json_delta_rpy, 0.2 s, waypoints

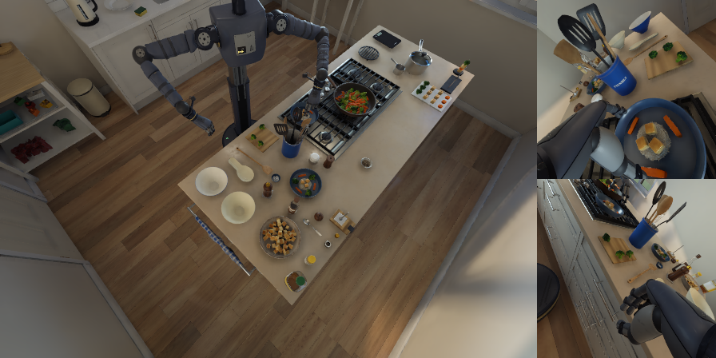R 370 -365 1029, 0 0 -100, 57 82 0, 16, tips 15 31 124, 21 62 125, 4 63 125, -13 63 122, -27 65 109. L 454 312 1045, 0 1 -100, -71 70 1, 96, tips 15 12 123, 24 -106 124, 6 -106 125, -10 -40 66, -21 -39 59. Base. Camera 1322 -398 2210, -38 19 -91, 39 92 3

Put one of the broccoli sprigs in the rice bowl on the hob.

{"right": {"position": {"x": 0.0, "y": 0.5, "z": 0.2}, "rotation": {"roll": 0.0, "pitch": -0.1, "yaw": 0.1}, "thumb": {"thumb_x": 0.1, "thumb_y": 0.6, "thumb_z": 0.0}, "index": {"index_x": -0.4, "index_y": 0.8, "index_z": -0.2}, "middle": {"middle_x": 0.0, "middle_y": 0.1, "middle_z": 0.0}, "ring": {"ring_x": 0.0, "ring_y": 0.4, "ring_z": 0.0}, "little": {"little_x": 0.1, "little_y": 0.1, "little_z": 0.0}}, "left": {"position": {"x": -2.2, "y": -40.1, "z": -0.2}, "rotation": {"roll": -0.6, "pitch": -0.3, "yaw": 0.6}, "grip": 0.82, "thumb": {"thumb_x": 0.0, "thumb_y": -16.8, "thumb_z": 1.6}, "index": {"index_x": 0.0, "index_y": 11.8, "index_z": 1.1}, "middle": {"middle_x": 0.0, "middle_y": 11.2, "middle_z": 0.0}, "ring": {"ring_x": -0.1, "ring_y": 0.1, "ring_z": 0.0}, "little": {"little_x": -0.6, "little_y": -0.1, "little_z": -0.6}}}
